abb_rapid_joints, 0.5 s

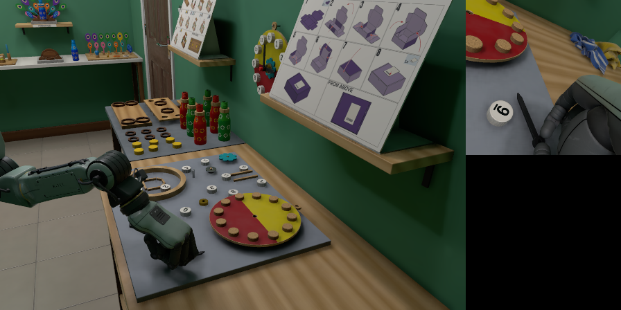R joints 77 1 109 0 -73 1, 211 -483 26, 1 0 -100, 21 -98 0, 1, tips 22 40 129, 25 68 131, 8 53 79, -13 50 70. Torso joints 646. Base. Camera -303 -932 610, 79 45 -42, 51 -86 2
MoveAbsJ [77.0,0.8,109.3,-0.3,-73.0,1.2], vmax, fine, tool0;
g_MoveTo 1.4;
Set_thumb [22.2,40.0,129.2];
Set_index [24.6,67.8,131.1];
Set_middle [8.3,53.3,79.2];
Set_ring [-13.5,50.1,70.2];
Set_torso [645.5];
Set_base [0.0,0.0,0.0];

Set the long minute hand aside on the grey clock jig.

MoveAbsJ [76.9,0.4,108.0,-0.4,-71.2,1.1], vmax, fine, tool0;
g_MoveTo 0.0;
Set_thumb [22.3,43.1,127.2];
Set_index [24.7,64.9,130.1];
Set_middle [8.3,52.3,81.2];
Set_ring [-13.5,50.1,72.1];
